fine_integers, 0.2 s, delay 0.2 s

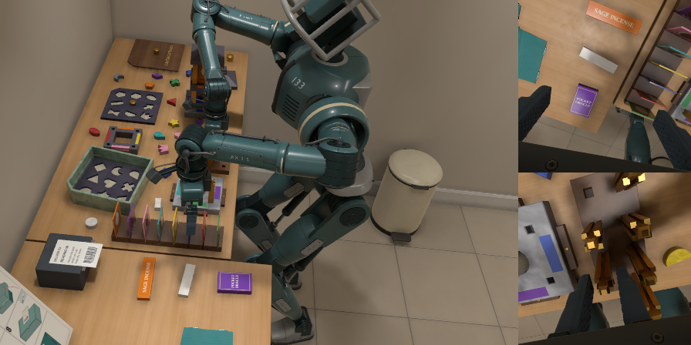R 328 -39 98, 0 0 -100, -18 -98 0, 26. L 426 385 258, 0 0 -100, 0 -100 0, 110. Base. Camera 509 1291 1223, -19 -72 -67, -98 15 12
32778,-3894,9821,-31277,2823,-53,2608,42645,38543,25799,31414,7,2,11000,0,0,0

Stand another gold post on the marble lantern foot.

32789,-3841,8815,-31262,2837,-79,8,42634,38542,25792,31416,10,-4,11000,-15,-16,0
